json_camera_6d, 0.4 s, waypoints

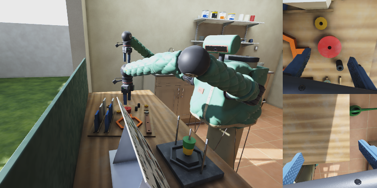R -130 -295 1381, -3 95 32, -38 -31 87, 110. L -96 46 1061, -3 95 32, 23 -31 92, 75. Camera 1344, 3 -95 -32
{"right": {"position": [-0.130, -0.295, 1.381], "rotation": [-0.923, 0.098, -0.372, -0.384, -0.309, 0.870], "gripper": 0.110}, "left": {"position": [-0.096, 0.046, 1.061], "rotation": [-0.973, -0.101, 0.209, 0.230, -0.307, 0.923], "gripper": 0.075}}

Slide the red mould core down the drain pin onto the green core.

{"right": {"position": [-0.131, -0.294, 1.382], "rotation": [-0.923, 0.097, -0.372, -0.383, -0.309, 0.871], "gripper": 0.110}, "left": {"position": [-0.099, 0.101, 1.080], "rotation": [-0.973, -0.103, 0.209, 0.231, -0.307, 0.923], "gripper": 0.075}}
